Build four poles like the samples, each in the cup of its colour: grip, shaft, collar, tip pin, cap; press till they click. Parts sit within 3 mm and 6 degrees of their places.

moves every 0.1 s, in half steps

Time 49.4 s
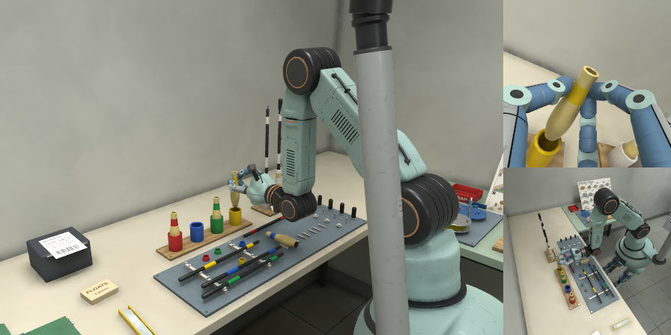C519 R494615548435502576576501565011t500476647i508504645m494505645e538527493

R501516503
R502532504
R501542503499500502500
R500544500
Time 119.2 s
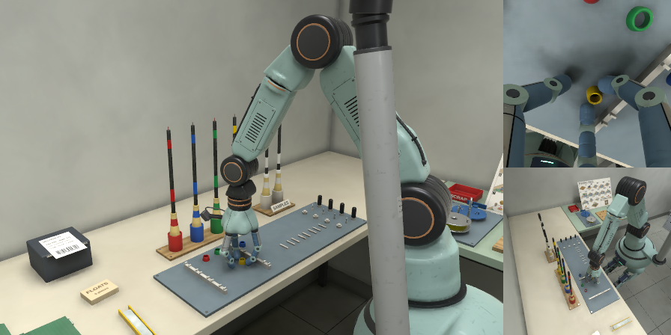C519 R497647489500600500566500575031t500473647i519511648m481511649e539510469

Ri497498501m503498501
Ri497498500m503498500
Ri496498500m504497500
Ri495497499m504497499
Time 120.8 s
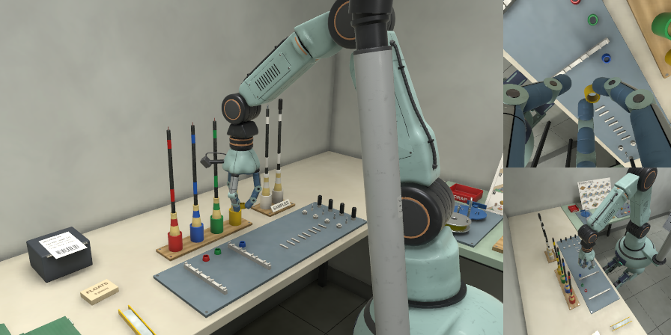C519 R498610504500600500532500595024t500473647i514507650m485507650e557500462

R499392562501454498500
R498392564500454500500
R499394565500452500500
R498396567500452500500
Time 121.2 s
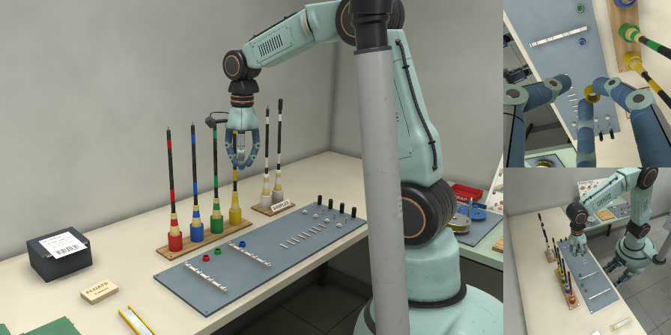C519 R498586518500600500497500600024t500473647i514507650m485507650e560499462

R494396569498452499500
R490400571498450499500
R486406573501448498500
R485420572501452498500
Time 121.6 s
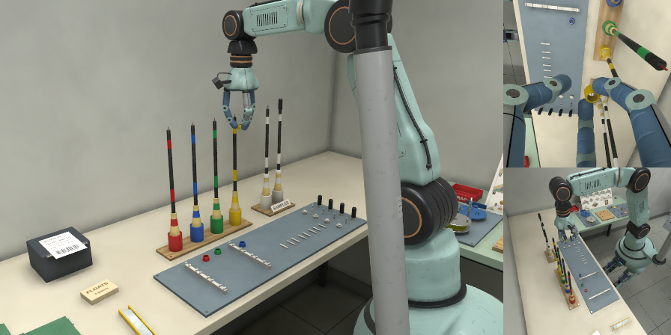C519 R497563533500600499461501592024t500473647i514507650m485507650e555503469

R484438566501456498500
R484466555503466499500
R487490544503474499500
R493514524502486501500
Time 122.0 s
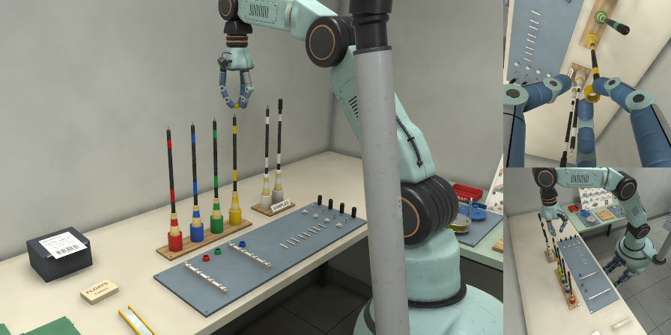C519 R494554545501600500438501578024t500473647i514507650m485507650e548511480

R496524509500494500500
R499516502
R499508502
hold
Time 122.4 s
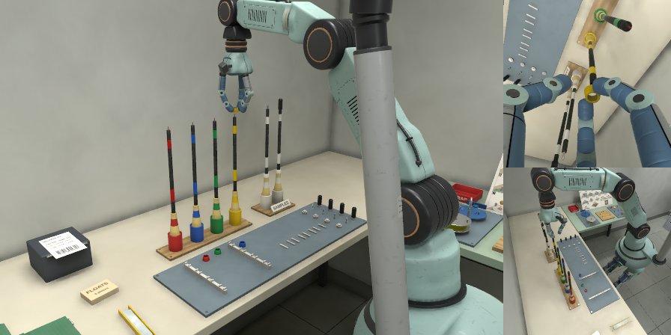C519 R494558546501600500435501576024t500473647i514507650m485507650e548512481

hold
R498508499
R496514499
R497518501
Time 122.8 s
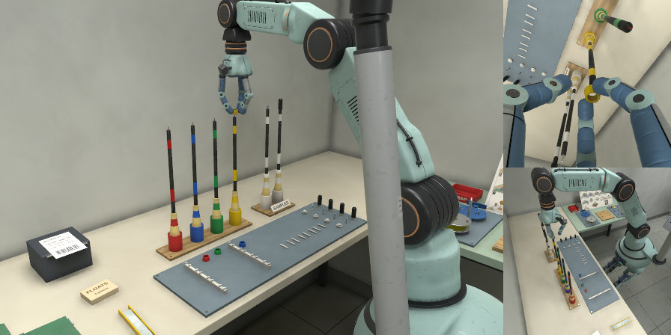C519 R493559546501600500435501576024t500473647i514507650m485507650e548511481

R497518501
R500518500
R500518500
R500516500
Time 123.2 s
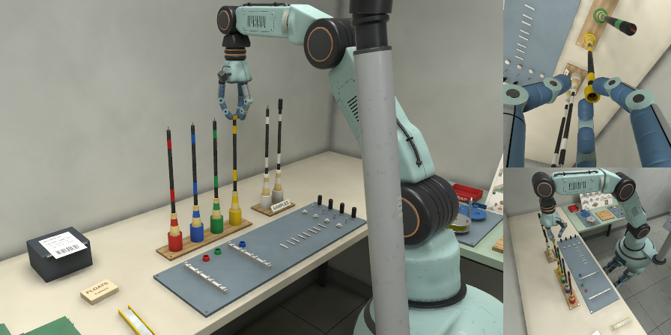C519 R493563546501600500435501576024t500473647i514507650m485507650e548511480

R500516500
R500510500
hold
hold
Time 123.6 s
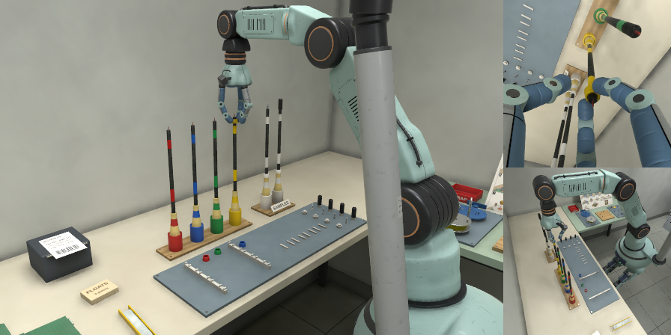C519 R493566546501600500435501576024t500473647i514507650m485507650e548511480

R500508500503500502500
R501518498507500505500
R501524498510500507500
R501526498510502510500
